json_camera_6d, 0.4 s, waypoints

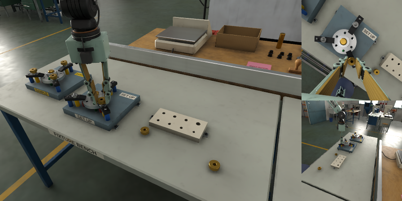R -194 -15 818, 5 81 58, 100 -3 -5, 33. Base. Camera 579, -5 -81 -58
{"arm": {"position": [-0.194, -0.015, 0.818], "rotation": [0.023, -0.584, 0.811, 0.998, -0.029, -0.049], "gripper": 0.033}, "base": [0.000, 0.000, 0.000]}

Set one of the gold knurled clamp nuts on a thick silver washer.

{"arm": {"position": [-0.194, -0.012, 0.820], "rotation": [0.448, -0.540, 0.713, 0.893, 0.222, -0.392], "gripper": 0.022}, "base": [0.000, 0.000, 0.000]}
